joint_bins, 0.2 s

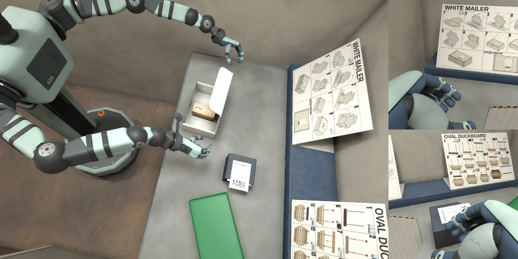R joints 97 24 75 67 30 23 0, 746 -87 985, 45 62 -64, 81 -58 2, 31, tips 13 17 104, 18 62 106, 4 61 105, -11 61 102. L joints 101 29 33 36 -4 -20 17, 784 326 991, 44 -64 -64, -83 -56 -1, 33, tips 13 -17 104, 18 -62 105, 3 -62 105, -10 -62 102. Torso joints 705. Base. Camera 736 -357 1744, -5 38 -92, 96 26 5

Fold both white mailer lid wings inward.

127 118 127 104 127 115 124 99 128 128 128 128 128 128 128 128 128 128 128 128 130 129 127 132 128 130 128 103 128 128 128 128 128 128 128 128 128 128 128 128 128 128 128 128
